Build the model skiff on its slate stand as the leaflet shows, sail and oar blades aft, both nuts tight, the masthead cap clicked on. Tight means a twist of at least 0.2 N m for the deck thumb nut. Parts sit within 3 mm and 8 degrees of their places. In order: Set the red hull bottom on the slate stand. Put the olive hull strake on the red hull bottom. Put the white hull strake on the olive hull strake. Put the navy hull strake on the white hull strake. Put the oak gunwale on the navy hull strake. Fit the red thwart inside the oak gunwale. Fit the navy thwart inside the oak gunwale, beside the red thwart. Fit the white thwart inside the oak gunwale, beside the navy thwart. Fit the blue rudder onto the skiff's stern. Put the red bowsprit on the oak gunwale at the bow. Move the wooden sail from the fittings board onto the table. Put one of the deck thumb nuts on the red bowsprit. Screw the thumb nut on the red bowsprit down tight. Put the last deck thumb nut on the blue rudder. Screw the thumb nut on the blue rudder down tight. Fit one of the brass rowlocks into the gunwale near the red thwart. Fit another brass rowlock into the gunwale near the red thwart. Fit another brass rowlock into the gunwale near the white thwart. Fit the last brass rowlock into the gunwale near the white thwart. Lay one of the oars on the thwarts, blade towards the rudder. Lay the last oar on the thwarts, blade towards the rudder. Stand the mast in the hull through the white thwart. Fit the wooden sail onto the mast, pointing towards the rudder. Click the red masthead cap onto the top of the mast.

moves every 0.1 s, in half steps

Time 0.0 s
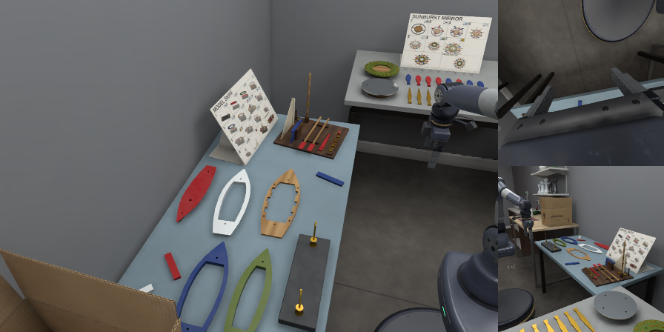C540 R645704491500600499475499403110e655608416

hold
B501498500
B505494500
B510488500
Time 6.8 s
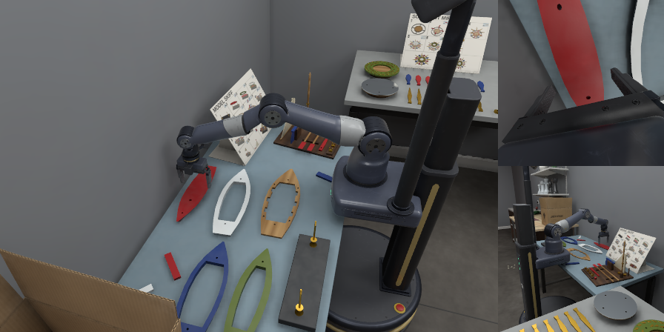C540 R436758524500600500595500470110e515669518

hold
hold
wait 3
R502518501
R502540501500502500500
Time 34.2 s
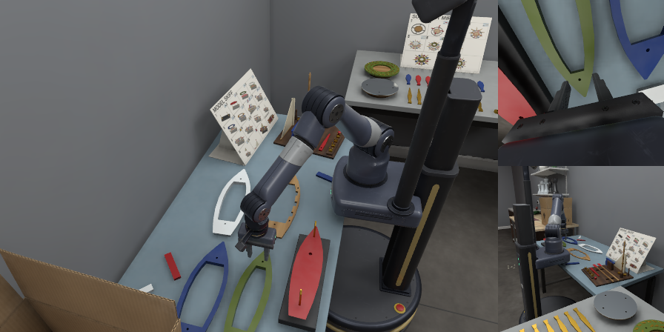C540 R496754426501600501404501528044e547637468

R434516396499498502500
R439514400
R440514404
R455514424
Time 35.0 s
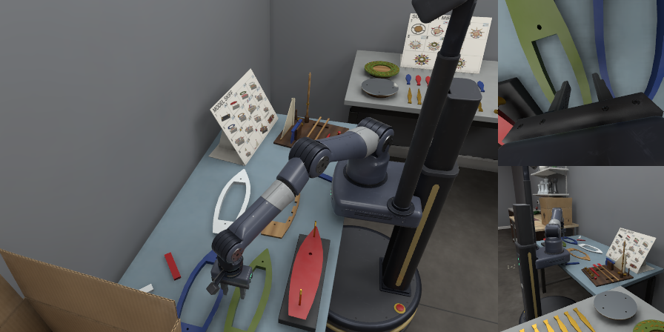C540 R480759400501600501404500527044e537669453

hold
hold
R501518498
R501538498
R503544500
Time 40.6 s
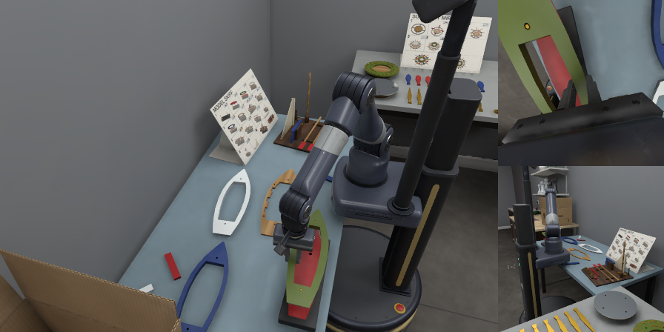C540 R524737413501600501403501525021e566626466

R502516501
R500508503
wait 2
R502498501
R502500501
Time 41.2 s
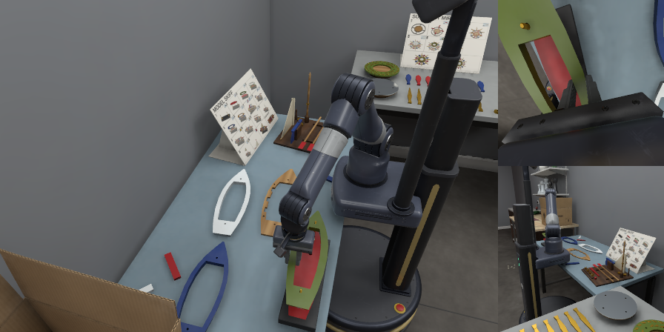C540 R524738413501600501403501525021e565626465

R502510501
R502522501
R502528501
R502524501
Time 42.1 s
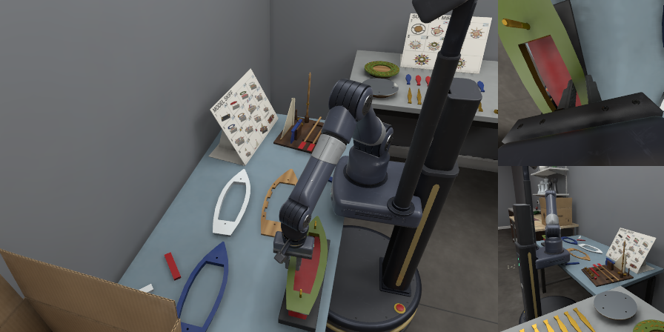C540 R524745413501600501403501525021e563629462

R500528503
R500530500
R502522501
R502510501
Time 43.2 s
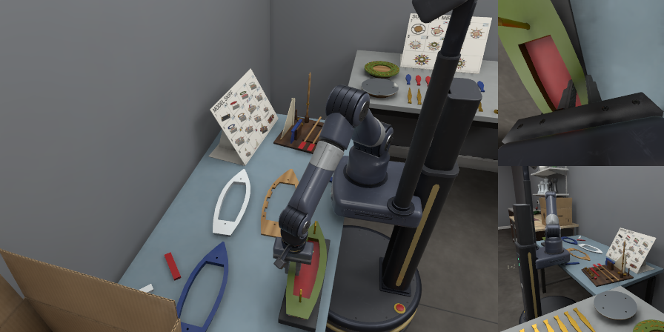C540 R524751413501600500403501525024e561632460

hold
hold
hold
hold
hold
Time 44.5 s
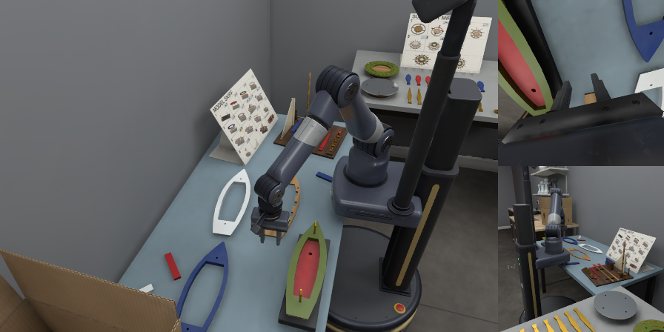C540 R507743438501600499403501522040e556625475

R428524605502496501500
R430524606
R428524605502498501500
R427522603500498500500
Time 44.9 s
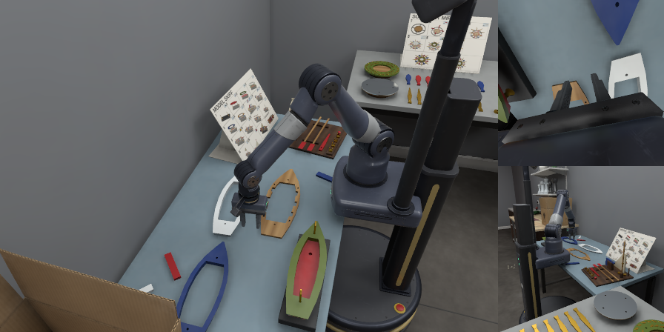C540 R491748460501600500402501521040e546629484

R430522603500496500500
R430522603502496501500
R428524605
R430524603502498501500
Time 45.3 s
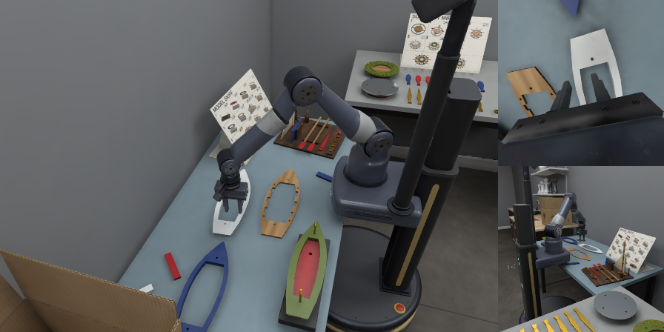C540 R475754483501600500402501518040e535635495

R432522600
R435520594502496501500
R450518573
R468514549
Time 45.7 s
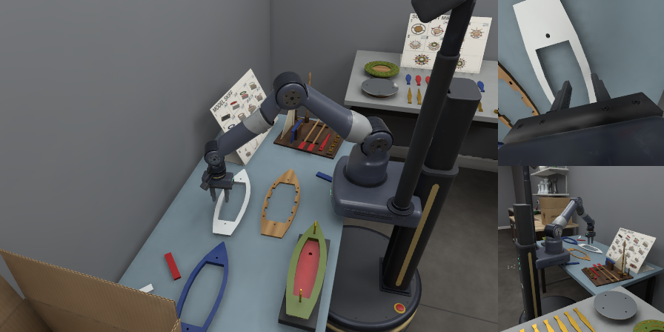C540 R462758501501600500401501516040e527644505

R484508528
R492504512
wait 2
R502498501
hold
R503500503
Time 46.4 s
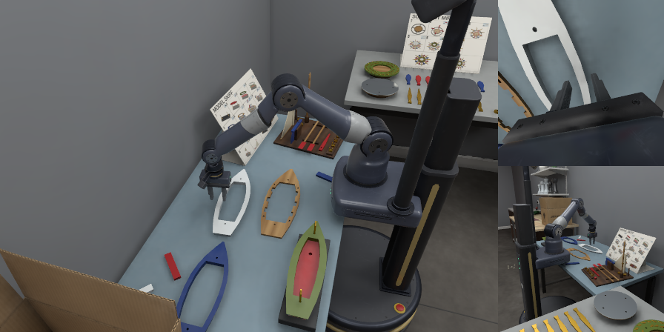C540 R460759503501600501401501516040e525646507

R504516501499500502500
R503534500
R503542500
R502538501
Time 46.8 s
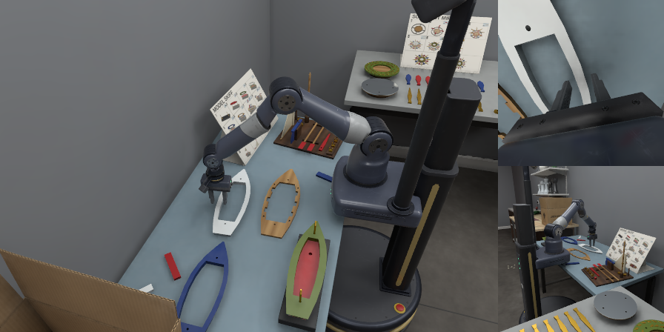C540 R460766503500600500401500516040e523650507

R502524501
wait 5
R503498500
hold
hold
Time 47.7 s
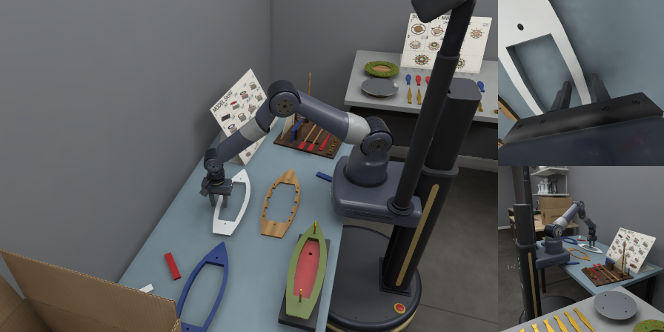C540 R460769503500600500401500516040e522652507

hold
R503496500500500500460
hold
R502498501
hold
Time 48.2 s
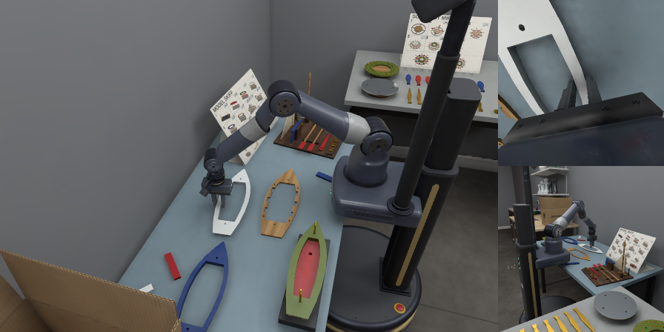C540 R460769503500600500401500516018e522652507

hold
hold
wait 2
R504478501
R505456497
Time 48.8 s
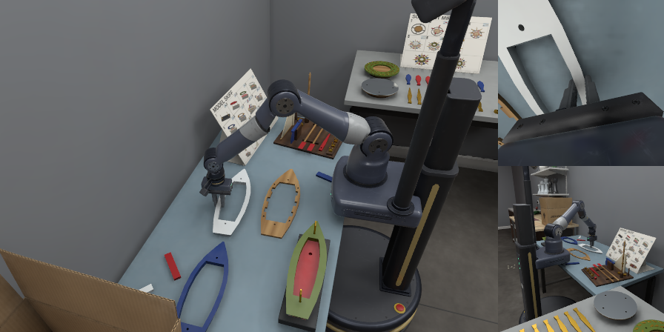C540 R461767503500600500401500516017e523651507

R514430483
R526414464
R541416443
R555430424498502499500
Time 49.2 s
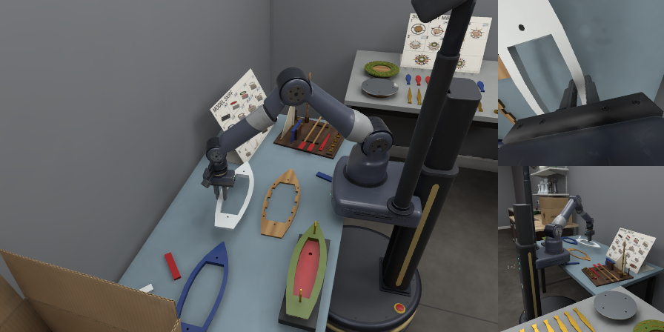C540 R466751496500600500401500516017e531638503

R566448411
R568458406498502499500
R569462404
R568464406498502499500
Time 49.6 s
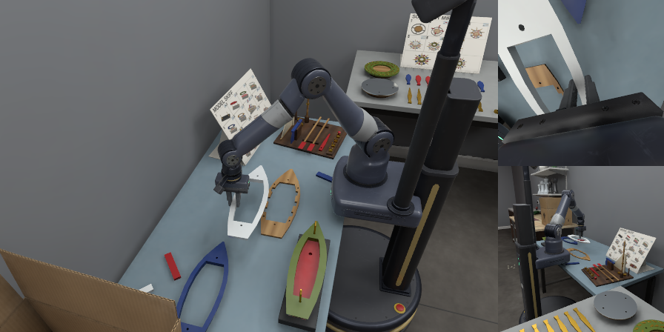C540 R480741475500600500402500518017e543628494

R568464406498504499500
R569462404
R569462404501502498500
R569462401
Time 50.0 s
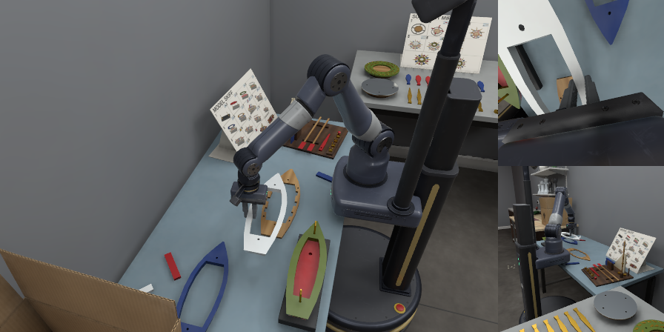C540 R494734454500600501402500520017e553623486

R569464404498502499500
R568464406498504499500
R568464406
R567464404498502499500
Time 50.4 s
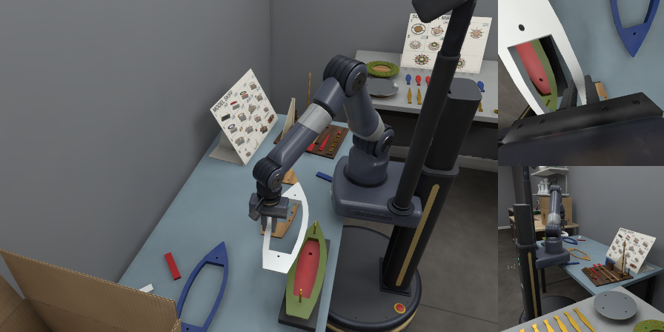C540 R509726433500600501403500523017e563620478

R565476409
R560492415498502499500
R541516443
R523530470
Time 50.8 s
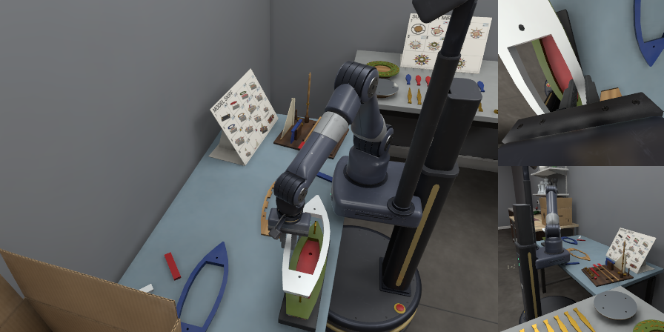C540 R522725415500600501403500524017e568622471

R509528489
R503516497
hold
R500500503
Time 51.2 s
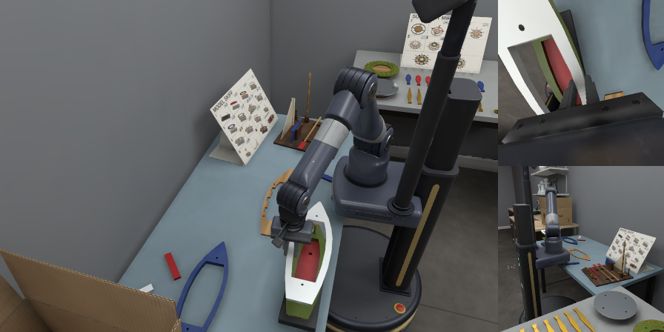C540 R523729413501600501403501524017e567623468

hold
hold
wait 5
R499504502
R499508502498502499500
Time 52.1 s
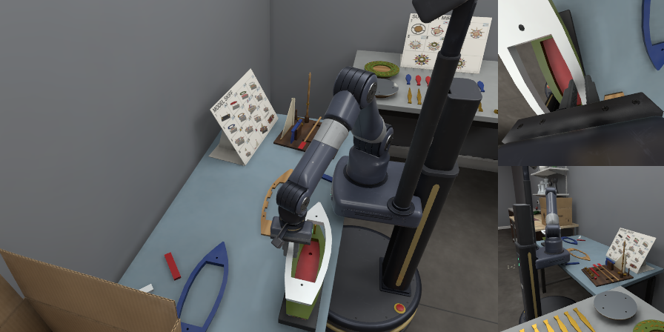C540 R522730414501600500403501524017e566623468

R499508502
R502508501
R502512501
R502516501
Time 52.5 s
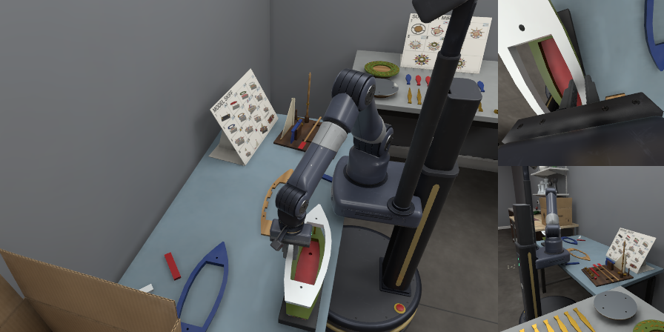C540 R522733413501600500403501525017e565625467

R502518501
R502518501
R502518501
R502516501
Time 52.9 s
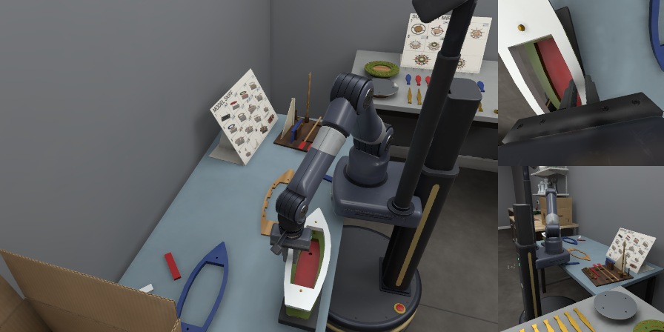C540 R522737414501600500403501525017e564626466

R502508501
hold
hold
R500506503498500499500
R500516503
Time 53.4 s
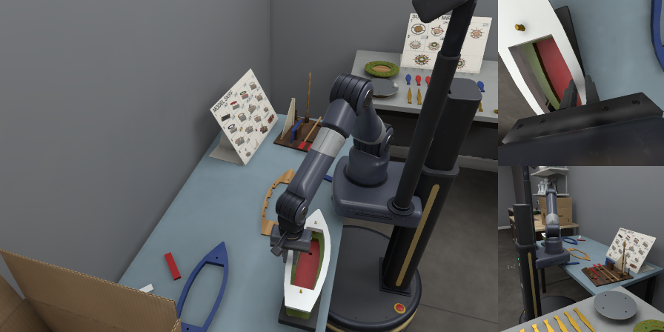C540 R522739414501600500403501524017e564627465

R502518501498500499500
R502514501
R502508501
hold
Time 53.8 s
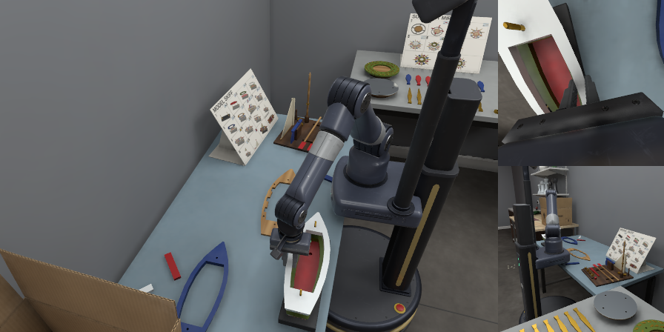C540 R522742414502600499403502524017e562628464

hold
hold
R500508503
R500518503
R502520501
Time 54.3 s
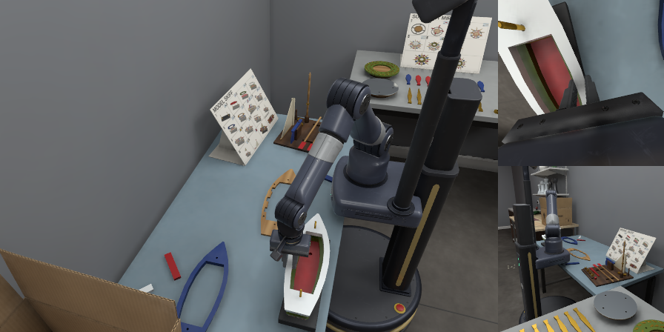C540 R522745414502600499403502524017e562629463

R502514501
R502506501
hold
hold
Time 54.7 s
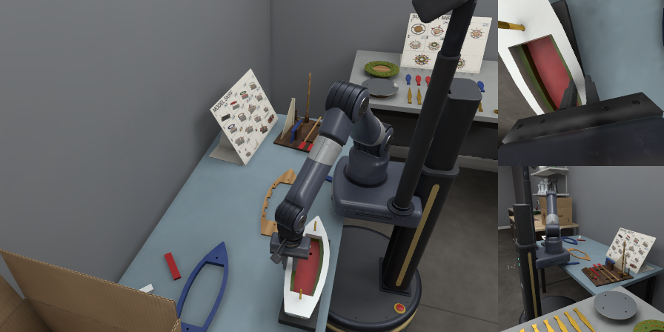C540 R522747414502600499403502524017e561630462

R502500501500500500520
hold
hold
hold
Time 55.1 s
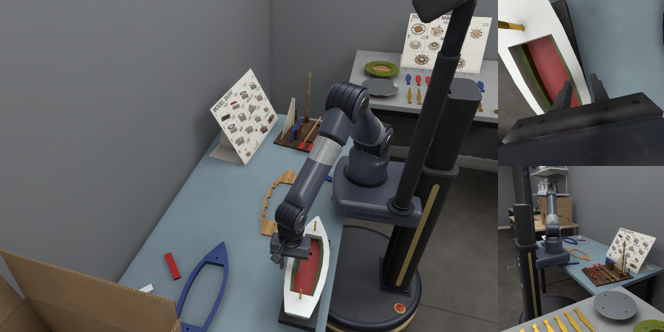C540 R522747414502600499403502524037e561630462

hold
hold
R499478502
R495456506
R477446527
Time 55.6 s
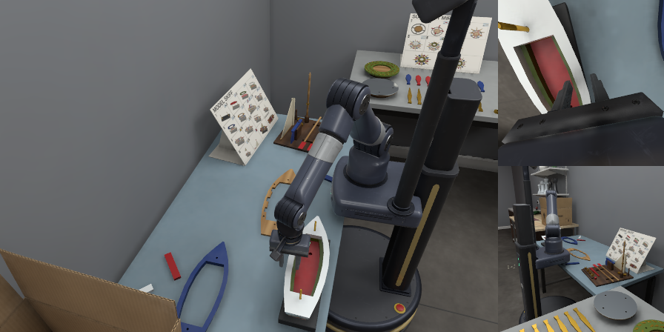C540 R522742414502600499403502524037e562628464

R454456553500502500500
R436488574502504501500
R426522586502504501500
R423538587502504501500
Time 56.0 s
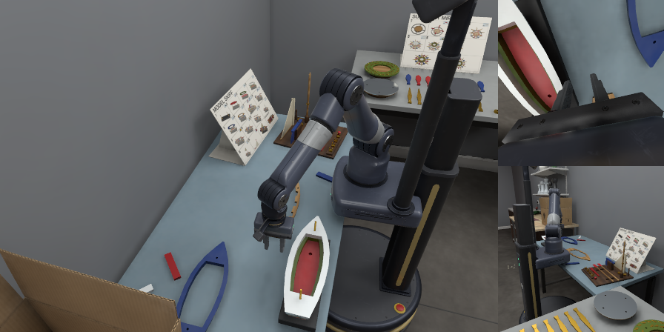C540 R509740428501600500404502526037e557627472

R429538579
R450530558
R470522538502502501500
R486510519
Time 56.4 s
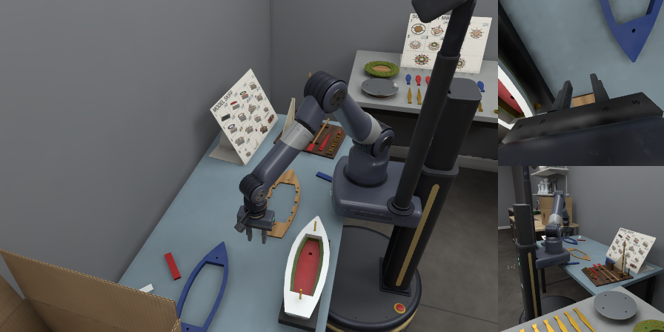C540 R497747441501600500404501528037e549630476

hold
hold
hold
B500503500
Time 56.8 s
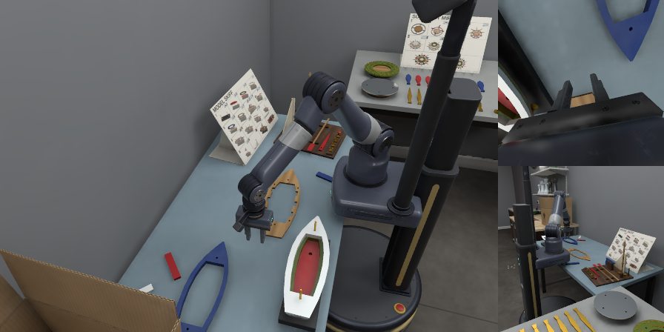C540 R497747442501600500404501528037e548631476

B498511500
B495522500
B493533500
B492544500
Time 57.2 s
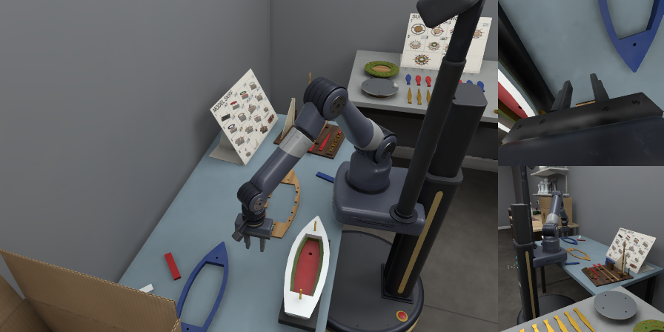C540 R496747431501600500404501528037e548631467

B490552500
B488558500
B488561500
B488563499
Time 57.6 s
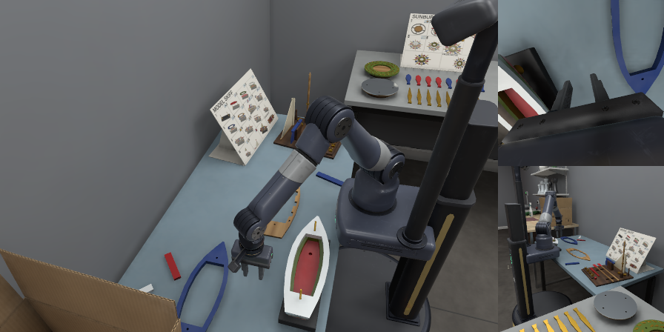C540 R494747404501600500404501528037e546631442

B488563499
B488560500
B489555500
B491547500
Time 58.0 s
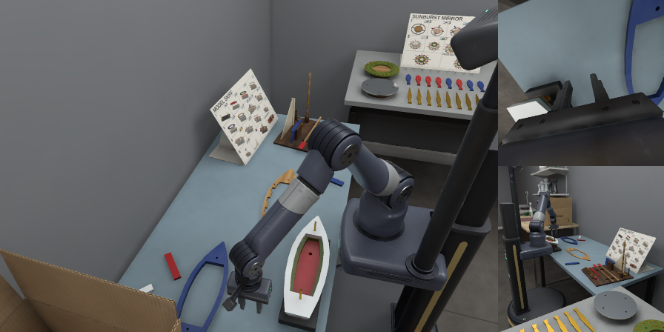C540 R493747379501600501404501529037e544631416

R500498503 B492538500
B494528500
B497515500
hold
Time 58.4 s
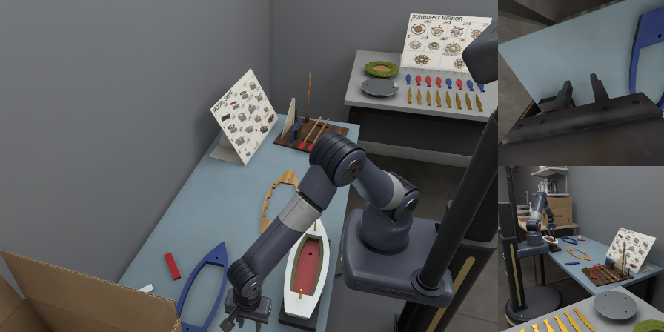C540 R492747368501600501404501528037e544631403

hold
hold
hold
hold
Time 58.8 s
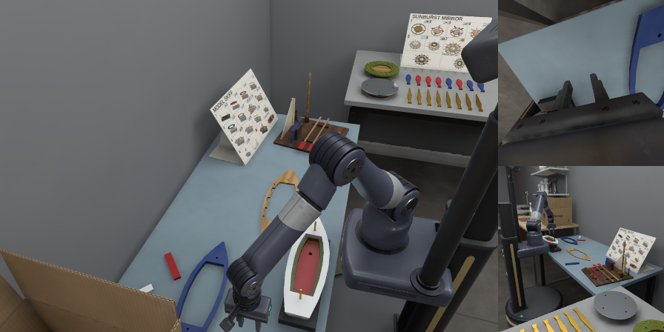C540 R492747369501600500404501529037e544631403

hold
R487504518
R469512536
R446522559500502500500
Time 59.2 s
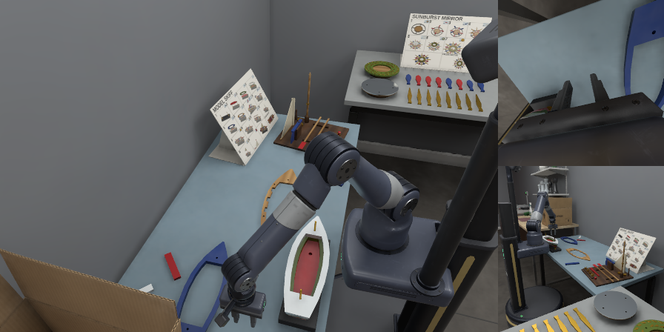C540 R487749374501600500404501529037e541632405

R430528575
R424534585499504502500
R427532582
R440528570
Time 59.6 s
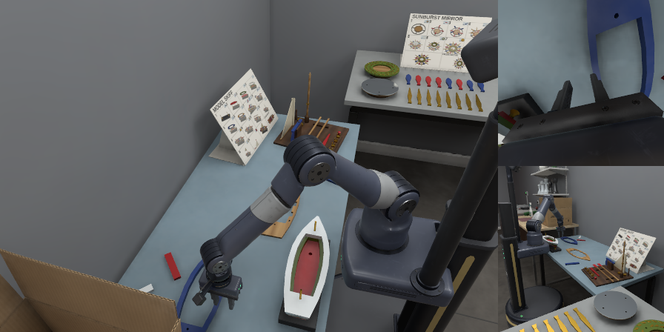C540 R471757391501600500405501531037e530639412

R460520547502502501500
R478512526
R491506511
hold
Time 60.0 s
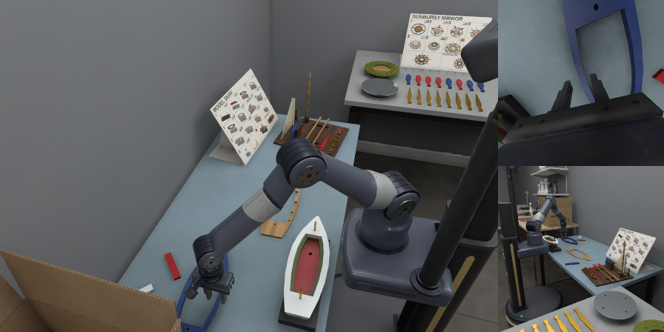C540 R466759396501600500405501532037e526643415

hold
R503498503
hold
R502498501
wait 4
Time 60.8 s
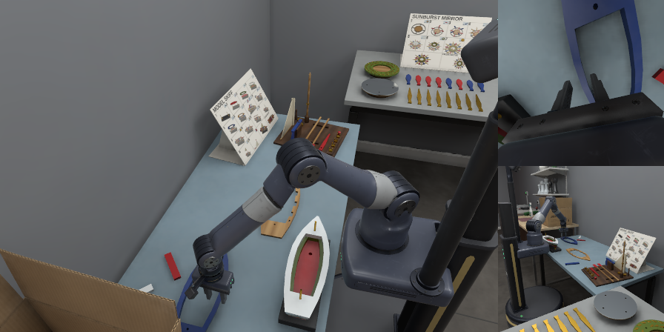C540 R466759396501600500405500532037e526643415

R503518503
R502536504
R500544503
R500536503
